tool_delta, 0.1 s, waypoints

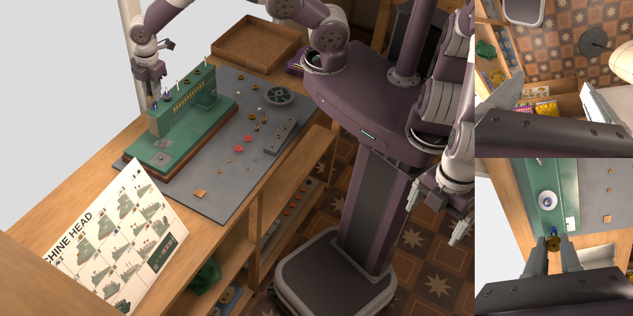R -265 946 1150, -1 100 1, 84 1 -54, 23. L 388 799 567, 0 100 0, 61 0 -79, 94. Base. Camera 1230, -1 73 68, 100 1 0

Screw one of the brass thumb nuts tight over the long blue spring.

R501500505501500501477 L500500500500500500500 B500500500
